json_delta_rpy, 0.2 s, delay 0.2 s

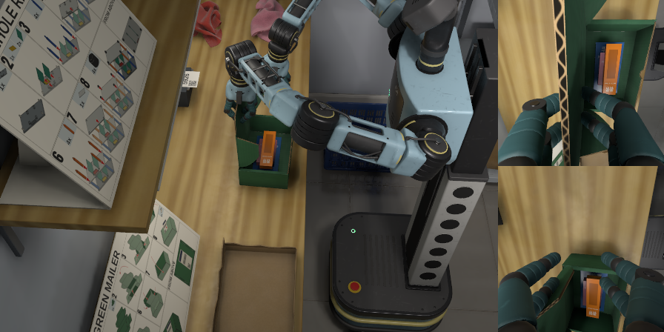R 469 -173 952, 20 0 -98, -98 3 -20, 49, tips 19 -33 131, 19 33 131, -19 33 131, -19 -37 131. L 537 -10 1004, 5 0 -100, -100 4 -5, 0, tips 19 5 131, 19 -7 130, -19 -8 131, -19 5 130. Base. Camera 372 1148 2235, 8 -62 -78, -100 -9 -3

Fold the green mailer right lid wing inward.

{"right": {"position": {"x": 5.5, "y": 21.2, "z": -3.2}, "rotation": {"roll": -0.3, "pitch": -5.4, "yaw": 0.3}, "grip": 0.45}}
